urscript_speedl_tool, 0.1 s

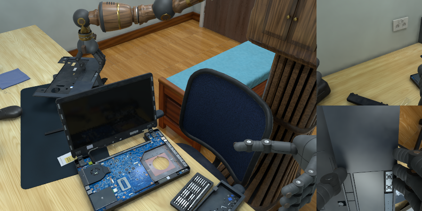R -310 664 1102, 2 100 -1, 99 -2 -10, 60, tips 0 -39 145, 23 38 146, 0 38 147, -23 38 147. L 192 401 310, -96 7 -26, -24 19 95, 126, tips 0 76 145, 23 -74 147, 0 -74 147, -23 -74 147. Camera 1513, 0 63 78, 100 0 0

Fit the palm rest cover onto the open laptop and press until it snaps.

speedl(in_tool([0.003, 0.009, -0.083, 0.00, 0.00, 0.00]), a=5) # right
rq_move(165) # right
set_thumb([0.000, 0.000, 0.000]) # right
set_index([0.000, 0.000, 0.000]) # right
set_middle([0.000, 0.000, 0.000]) # right
set_ring([0.000, 0.000, 0.000]) # right
speedl(in_tool([0.085, -0.017, -0.002, 0.00, 0.00, 0.00]), a=5) # left
rq_move(0) # left
set_thumb([0.000, 0.000, 0.000]) # left
set_index([0.000, 0.000, 0.000]) # left
set_middle([0.000, 0.000, 0.000]) # left
set_ring([0.000, 0.000, 0.000]) # left
